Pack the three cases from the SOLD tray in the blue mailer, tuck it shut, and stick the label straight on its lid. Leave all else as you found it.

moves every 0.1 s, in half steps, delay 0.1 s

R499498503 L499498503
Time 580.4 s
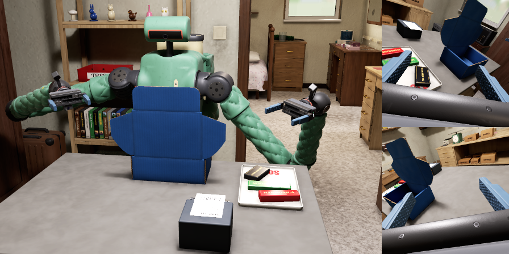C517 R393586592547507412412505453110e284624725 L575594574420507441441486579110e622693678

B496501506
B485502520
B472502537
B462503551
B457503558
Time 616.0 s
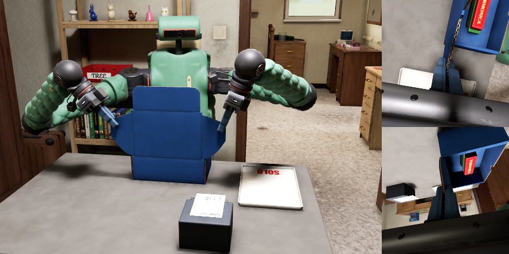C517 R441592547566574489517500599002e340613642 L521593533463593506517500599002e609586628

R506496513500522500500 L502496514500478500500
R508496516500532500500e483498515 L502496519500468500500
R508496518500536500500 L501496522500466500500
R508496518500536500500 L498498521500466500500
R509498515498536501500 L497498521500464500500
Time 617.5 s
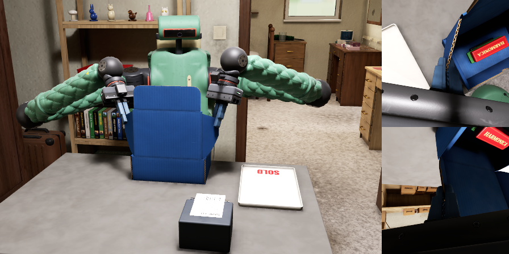C517 R448593558530570435589504545002e332608649 L518593547472590468431505573002e626586639

R517502512495534498500 L489502518495466504500
R518500509495534498500 L486502517495466504500
R518500509495534498500 L486502517494466505500
R518502511492534497500 L486502517494466505500
R518502511492534497500 L485504516493468508500
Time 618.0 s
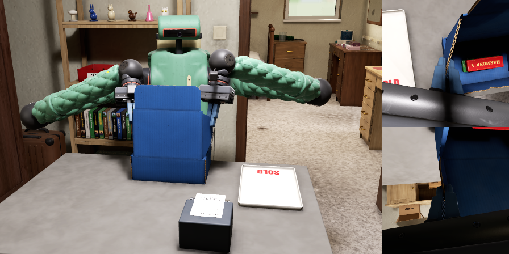C517 R452594561508565425599504513002e339608643 L514595551481587455411504545002e627585639

R518502509490532498500e539504469 L485504516493468508500
R516506510488532497500e536506472 L486506517488470508500
R515508513483528497500 L489510518485474509500e497512497
R515512517478522499500 L492516521478480510500e512518508
R512518521470514503500 L498522523471486509500
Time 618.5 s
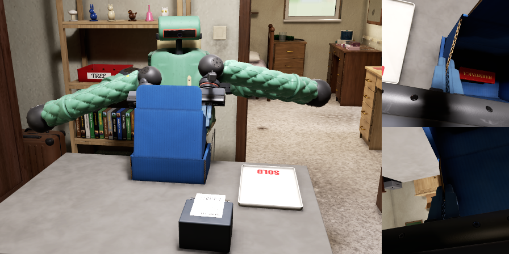C517 R456596563486554417599500484002e348608636 L511597555489580441402501518002e626586639

R508522523467506504500 L500526524468494508500
R504524522468502506500 L501528522468500506500
R501526522466498507500 L505530520468502506500
R502526519468498508500e482524517 L504530518468502506500
R500520515477498506500 L502522514475502503500
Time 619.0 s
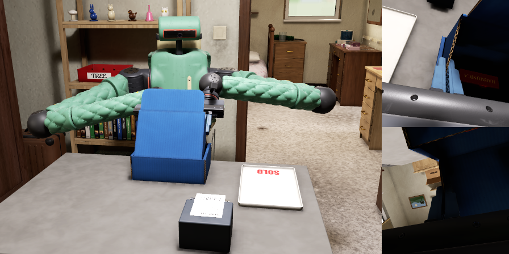C517 R458603569482525405598498481002e347615638 L511604561487557419401499515002e634594645

R502508508488500503500 L502510508
hold
L499500503
hold
L499500503500500500540
L499498503500500500540
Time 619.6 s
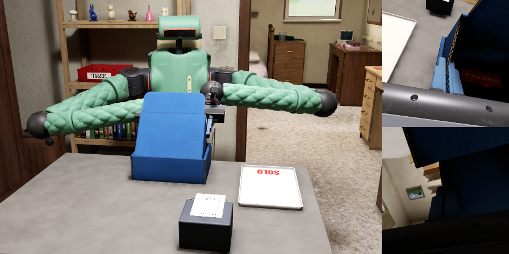C517 R458605570482517403598499482002e345617639 L512607562486550414401499515002e637599648

R499496503 L499498503503500501540
R499496503 L499496503502500499540
L500496500500500500529
hold
hold
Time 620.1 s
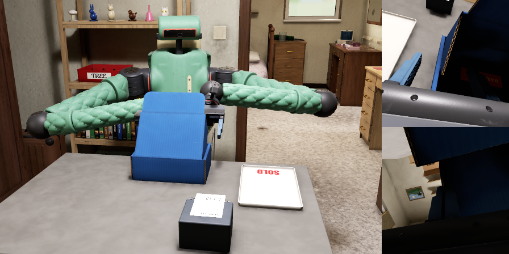C517 R458605570482518403598499482002e345617639 L512607562486550415401499515078e637599647

hold
L503488521
L512472550500498500500
L532464556501498497500e530482526
L558466539501504493500e545478545
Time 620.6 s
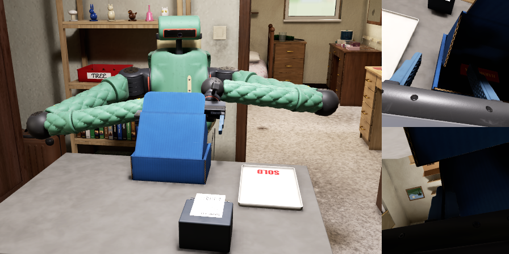C517 R458605570482518403598499482002e345617639 L514603568487550415401499515078e639598649

Re500504500 L551456525506514484500e542466542
L514430520511526471500e510440513
L477412522512534464500
L464404521513538461500
L463402524513540461500
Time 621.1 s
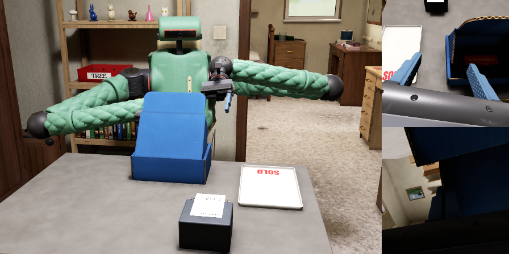C517 R458605570482518403598499482002e345617639 L518587575482560422409520536078e645584655

L463402524512542464500e463426477
L463408519511544466500e463436477
L462416513509546467500e455442474
L457432502509548467500
L453442489508548470500
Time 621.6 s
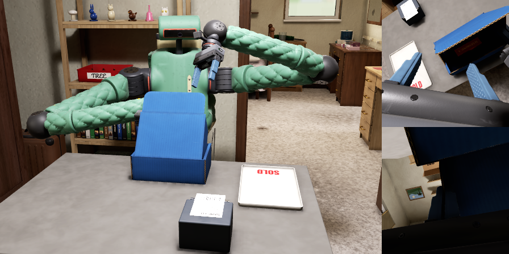C517 R458605570482518403598499482002e345617639 L508563579476574438441540570078e636564650

L444460473507548472500
L439480458506548475500
L433494445507550477500
L430506435506552480500
L440522446503544483500
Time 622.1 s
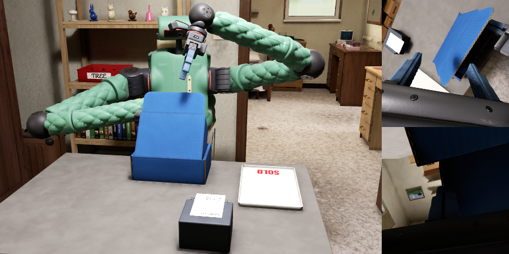C517 R458605570482518403598499482002e345617639 L492557568471585457490542590078e617557639

L456542467501534488500
L479552498499520494500
L499558527499508498500
L508564541500502500500
L510568540e527538505
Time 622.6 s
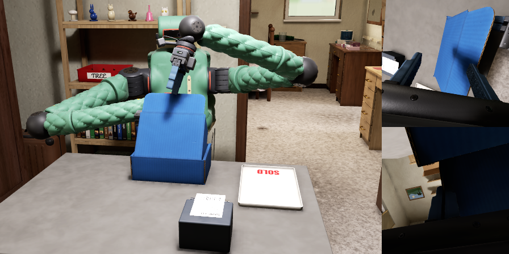C517 R458605570482517403598499482002e345617639 L484570565469588465514541590078e609563632

L505576524
L502580504
L499576489
L497558479
L499528487
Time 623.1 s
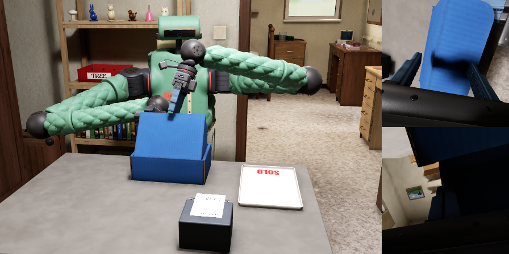C517 R458605570482517403598499482002e345617639 L484589567469588465514540590078e614572633

L503496505
L504474518
L504468518
L503476512
hold
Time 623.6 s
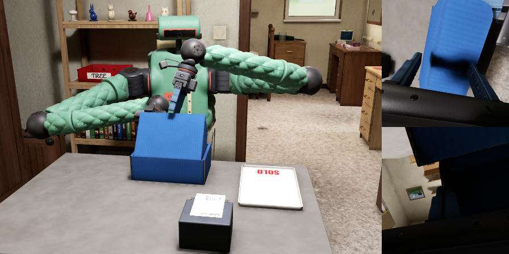C517 R458605570482517403598499481002e345617639 L485587569469588465514541590078e615572633

L501496502
hold
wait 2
R501496502500500500540
hold
hold
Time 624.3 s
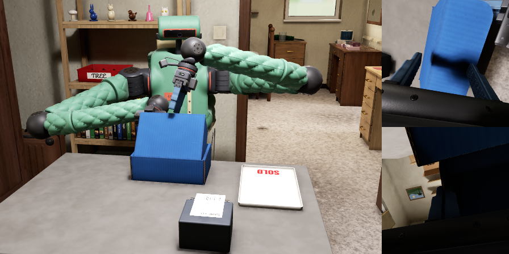C517 R458605570482518403598499482003e345617639 L485586569469588465514541590078e615572633

hold
hold
hold
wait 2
R503494521
R502488552500498500500
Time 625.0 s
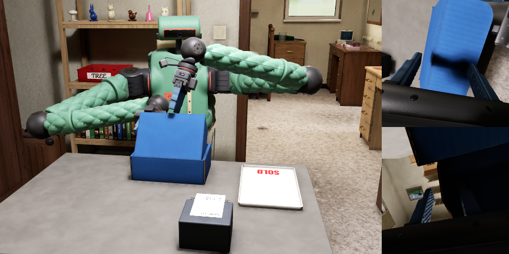C517 R458605570482518403598499482042e345617639 L485586569469588465514541590078e615572633

R480488562500496500500e467500524
R440494547502496499500e435496554
R414498514514494496500e412486576
R412496477532486492500e414474582
R418492452543482489500e423468576
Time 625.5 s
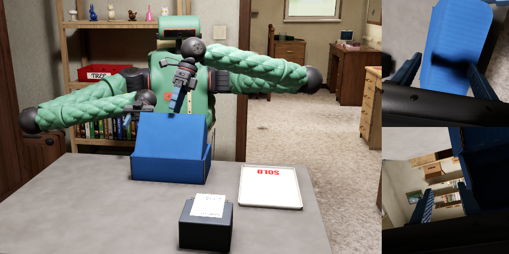C517 R444604579487525404599498487042e333615649 L485586569469588465514541590078e615572633

R426490444545480488500e441466563
R437492441547480487500e460470543
R456496439547480487500e483478517
R480506439547480487500
R504514441547480487500
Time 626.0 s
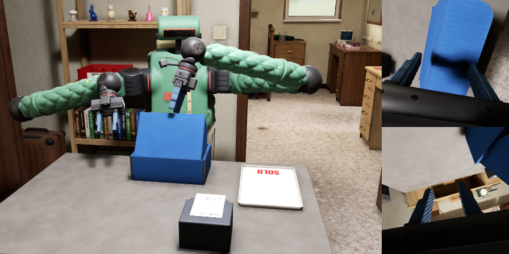C517 R428603563509564424599489503042e318606664 L485586569469588465514541590078e615572633

R529522443549478486500
R550528446547478487500
R567532445548480489500
R574534446546482490500
R579534446543482489500e605510412
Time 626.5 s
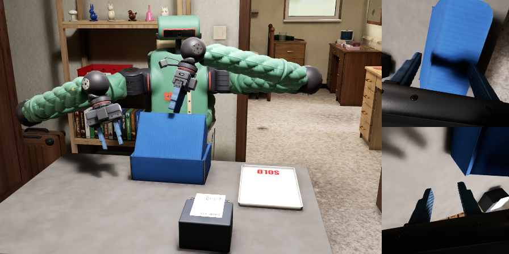C517 R439611546530588463596474513042e332606648 L485586569469588465514540590078e615572633

R577534447543480489500e613508415
R573532453541482490500
R564532468535484490500
R551530492525488493500 L501510502
R529524524512496497500 L500536500500504500500
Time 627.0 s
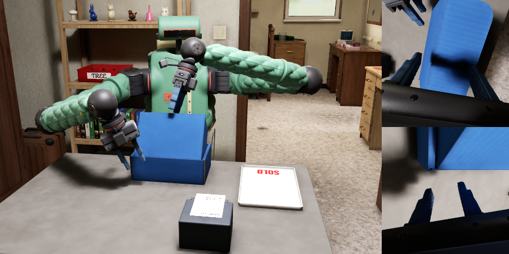C517 R458621534542591504589458516042e359608629 L485587569469588465514540590078e614572633

R513516534 L500556500
R505506520 L501564502498502501500e505540497
R501500506 L500560496
L499552483
L498546481500500500500
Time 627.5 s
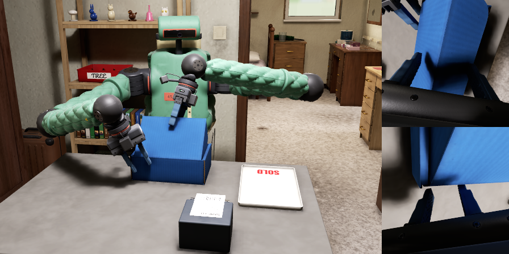C517 R460624539542590507589457515042e361611628 L485601568468588466516541590078e617579633

L501546493502500499500
L503538505510500498500
L504524514524500495500
L503518516534500493500
L503518516539500493500
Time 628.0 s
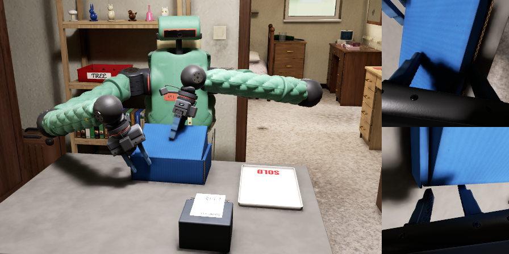C517 R460625539542590507589457515042e360611628 L485611568470592477516529594080e615584632

L502518514539500493500
L500514509539502493500
L500512504537502494500
L500514504537500494500
L502510504528500494500
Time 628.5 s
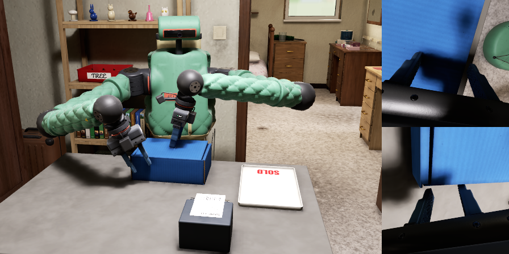C517 R460625539542590507589457516042e360611628 L485615570475596510518495598078e607585627

hold
hold
hold
hold
R499464487 L501474502504500500466e489490496
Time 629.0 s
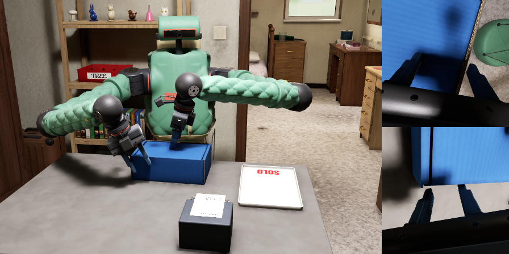C517 R460625539542590507589457516042e360611628 L485615570477596517517487598078e603586625

R495434474501502502500 L504444494502500499500
R489424467499512503500 L513434470487496495500
R483434468499526503500 L521448442472494493500
R476444467499540503500 L528460417462492489500
R474456468496550502500e496474500 L532474403457490489500
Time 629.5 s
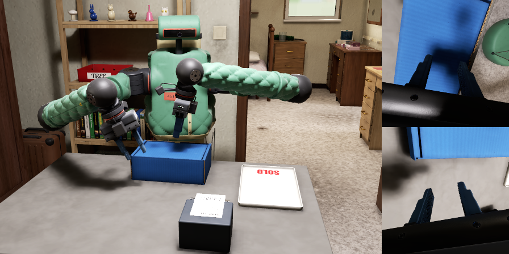C517 R457610531541591502591459503042e364603626 L488604560480598504514499599044e602578626

R472462469496554502500e491478504 L536480397455490488500
R470460470497554499500e495484503 L539486394452490487500
R470460470497554495500e495486503 L537490395452490487500
R470460470497552493500 L537502399453490489500
R474464472497548493500 L536508402451490490500
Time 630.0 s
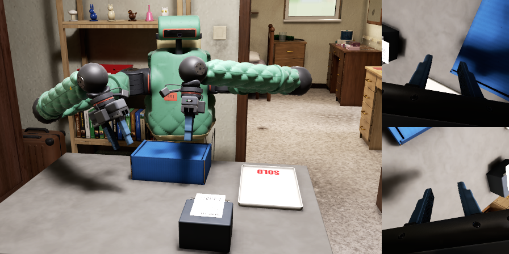C517 R449599522538590480581457459042e359596628 L498601532494593463507538592044e602570627

R480470476497540493500 L538518401450490488500
R490480487498524496500 L537526404452490487500
R497490497 L534532407450490488500
L533534410451490490500
L533534414454490491500
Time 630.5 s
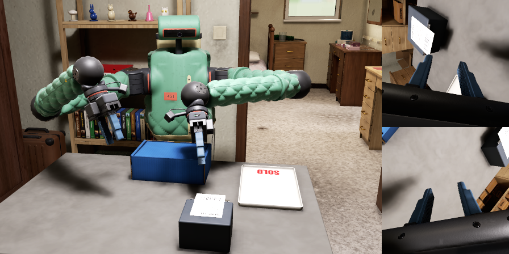C517 R445595517535588469566453442042e357594629 L507608505508567426506573568044e602573626

L528528427460492490500
L523524445468494493500
L513510470480498496500e477522489
hold
hold
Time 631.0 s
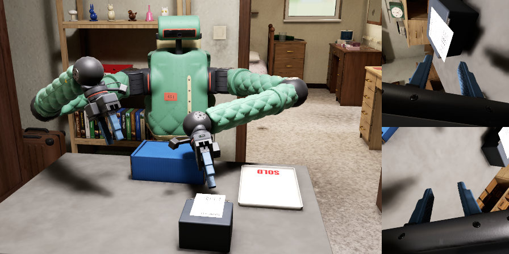C517 R445595517535588469567453442042e357594629 L513614490516545412508588546044e598581624

hold
hold
hold
R503498501
L503498503
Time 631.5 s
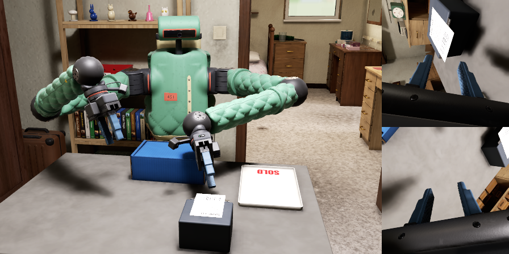C517 R445595517535588469567453442042e357594629 L513614490516544412508588546044e598580624

R503496503
hold
hold
hold
L500504485
L496512467
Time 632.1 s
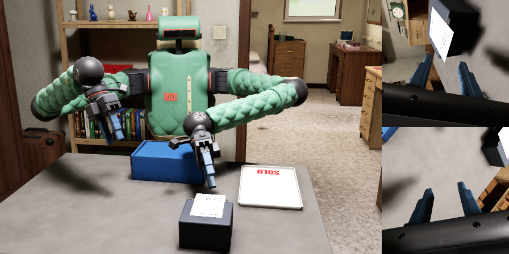C517 R445595517535588469567453442042e357594629 L513614490516544412508588546044e598580624

L491512462
L495508465
L495502469
L497496475
L498494486
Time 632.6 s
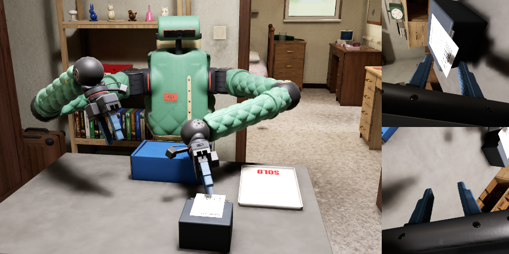C517 R445595517535588469567453442042e357594629 L511617479516544412508588546044e590583620

hold
L503498501
hold
L501496502500500500460
L502496504500500500460
L502496504500500500461
hold
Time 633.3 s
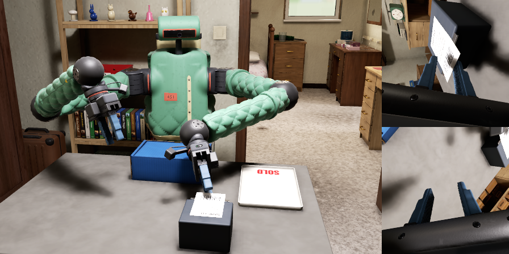C517 R445595517535588469567453442042e357594629 L510617478516544412508588546017e588583620

hold
hold
hold
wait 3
L503494503
L503474503
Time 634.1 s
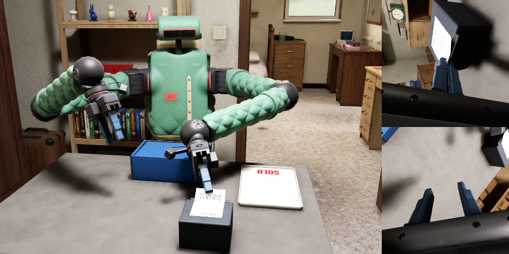C517 R445595517535588469567453442042e357594629 L510617478516544412508589546000e588583620

L502450504
L502436504
L503430505
L501416511
L495410522
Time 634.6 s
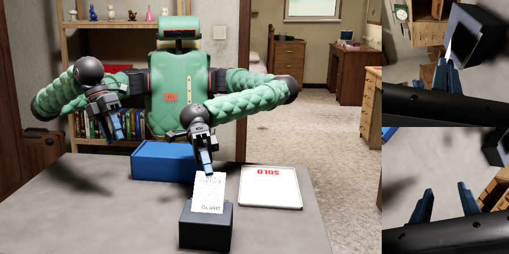C517 R445595517535588469567453442042e357594629 L511602478516544412508588546000e588577620

L483428554
L473458585
L467482601e523486511
L466496604
L465502605
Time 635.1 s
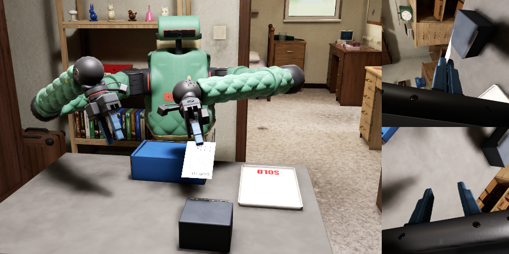C517 R445595517535588469567453442042e357594629 L504590497516544412509588546000e594568624

L465504605
L466504604501502502500
L467504605
L467502605
R507496506 L465502606
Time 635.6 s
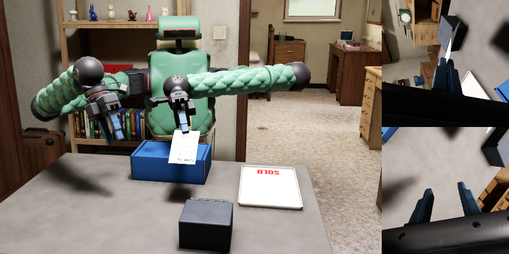C517 R445595517535588469567453442042e357594629 L494591525515544412509589546000e601566627

R532496522 L464502603e492496497
R562498539 L465504605e487496495
R582496553e523504487 L468506598500502500500e487498495
R592496561e526504486 L474512591e486504493
R596496564e532506483 L484524569e490516492
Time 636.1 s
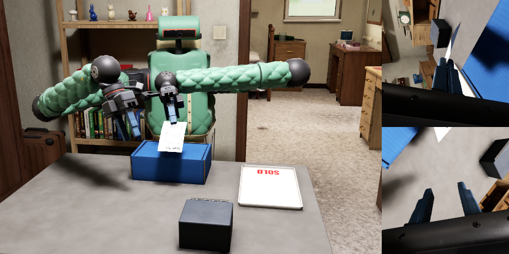C517 R458595526535588469567453442042e359594628 L485593552514544411509589545000e601563628

R595498562e535508481 L493538547
R591504559e535510481 L503546534e499526494
R586512557e535514481 L506544532e504530494
R565528549e524524489 L508544532
R541548536e515534493 L508548532
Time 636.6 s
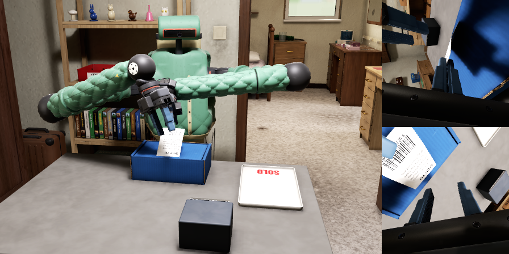C517 R482597542535588469567453442042e365595624 L484603564514544411509589546000e600566627

R521558521e503542501 L506544528
R508556512e499540503 L504540522
R501530506 L502524514
R500510504
hold
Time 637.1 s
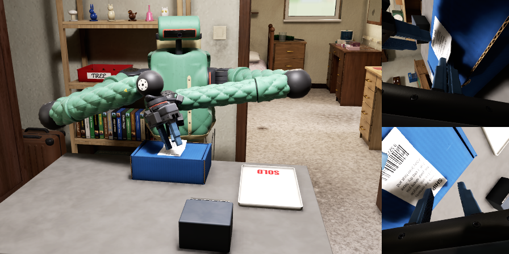C517 R486610546535588469567453442042e365602625 L485614569514544411509588546000e602573626

hold
hold
hold
L499496503
hold
hold
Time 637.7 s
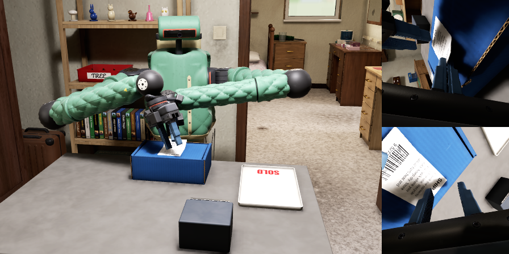C517 R486610546535588469567453442042e365602625 L485614569514544411509588546000e602573626

hold
R502510504 L501496502500500500516
R503520505
R502522504
R501514502
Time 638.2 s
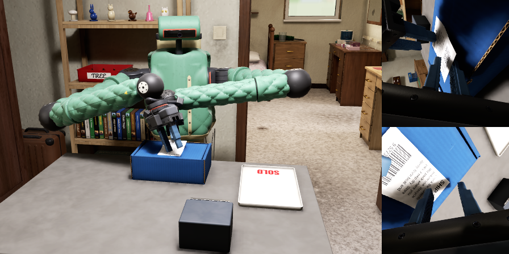C517 R486613546535588469567453442042e365603625 L485613569514544412509588546016e602573626

hold
L500498504
L503496521
L505494540
L501486550
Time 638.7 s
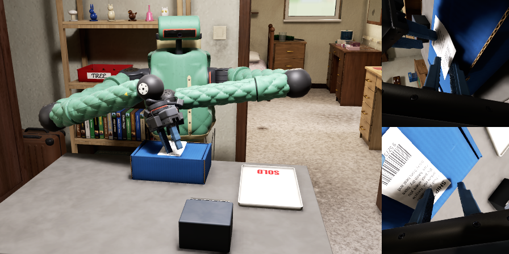C517 R486613546535588469567453442041e365604625 L485613572514544411509588546016e602573626

L493476556e487466501
L482466561e471422505
R500506500 L474460567e459404508
L470458569e455412508
R500504500 L472458568e454418510
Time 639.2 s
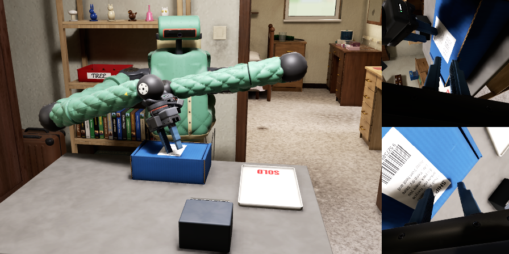C517 R486613546535588469567453442041e365604625 L481606588514544411509589545016e597557628

R502492499 L477462559e458428513
R503478505 L481468550e463428519
R508478536 L488480532e475452514
R515488566
R512504550
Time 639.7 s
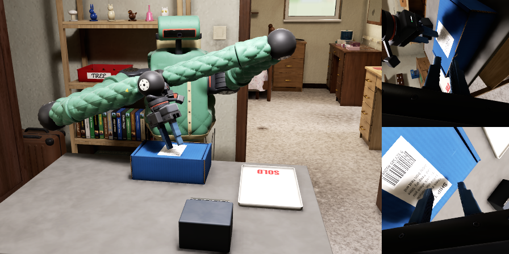C517 R487611551535588469567453442042e364603625 L475599600514544411509589546016e586536632

R506516517
R503520503
R503514501
R501506502
hold
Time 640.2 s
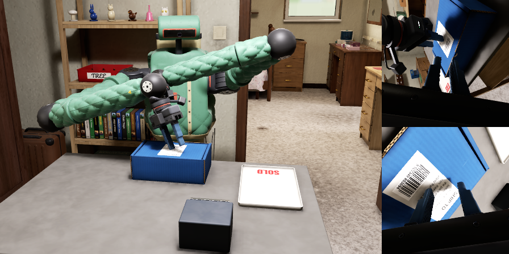C517 R488614555535588469567453442041e363605626 L476599600514544412509588546016e586536632

hold
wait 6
R503502501
R503490501
R503478507
R509478538e498494501
